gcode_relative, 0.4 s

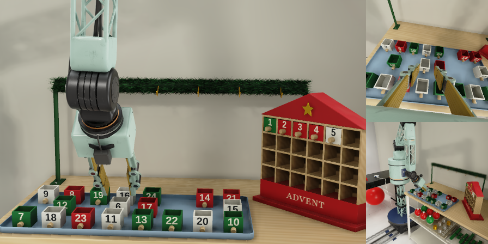R 592 -53 96, 3 67 -74, 100 -4 1, 54. Base. Camera 796 -1362 448, -4 99 -15, 100 4 1

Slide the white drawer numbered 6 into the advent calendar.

G91 G1 X-5.1 Y3.6 Z-9.5 A-0.3 B0.0 C0.2 S54.1
